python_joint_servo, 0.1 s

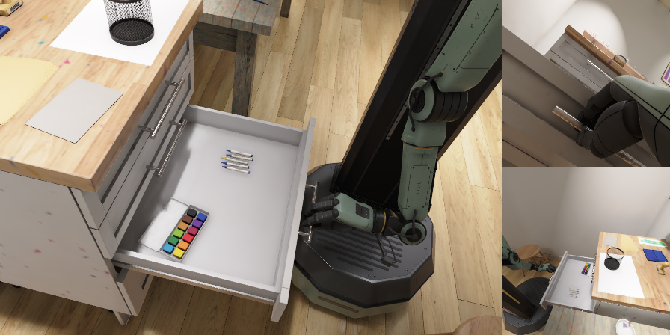R joints -27 -10 46 -73 -101 147, 249 -192 487, 11 -78 -61, 8 -61 79, 0, tips 20 47 148, 31 62 149, 7 59 149, -13 52 67. Torso joints 521. Camera 818 -251 1354, -61 -13 -78, -33 94 10
arm.servo_j([-0.480, -0.181, 0.797, -1.278, -1.761, 2.562])
arm.gripper.move(0.000)
arm.move_thumb(0.020, 0.047, 0.148)
arm.move_index(0.031, 0.062, 0.149)
arm.move_middle(0.007, 0.059, 0.149)
arm.move_ring(-0.013, 0.052, 0.067)
torso.move(0.521)

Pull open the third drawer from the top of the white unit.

arm.servo_j([-0.536, -0.179, 0.802, -1.234, -1.799, 2.560])
arm.move_thumb(0.022, 0.074, 0.137)
arm.move_index(0.027, 0.050, 0.145)
arm.move_middle(0.007, 0.050, 0.143)
